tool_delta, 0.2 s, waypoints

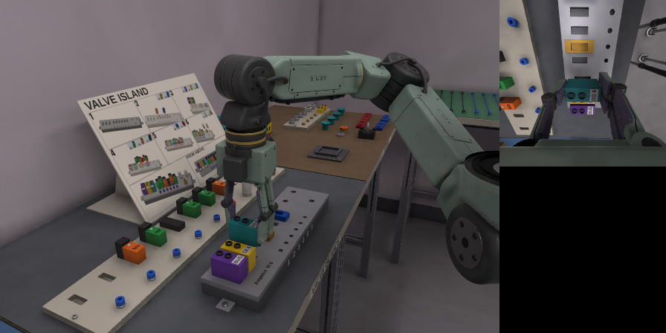R -10 333 551, 0 100 0, 89 0 -46, 53. Base. Camera 425, -1 38 93, 100 2 0

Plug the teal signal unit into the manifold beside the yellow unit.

R499500514500500500491
